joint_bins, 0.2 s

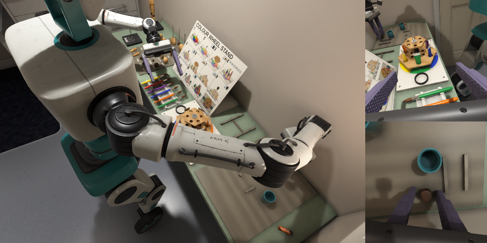R joints 81 53 -105 54 -81 68 -152, 530 -492 33, 0 0 -100, 45 89 0, 46. L joints 60 57 -77 97 136 -64 91, 384 97 165, -25 -85 -47, -96 29 0, 128. Torso joints 373. Base. Camera -13 -482 787, 38 44 -82, 77 -63 2

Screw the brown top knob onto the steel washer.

128 128 128 128 128 128 128 27 128 128 128 128 128 128 128 255 128 128 128 128
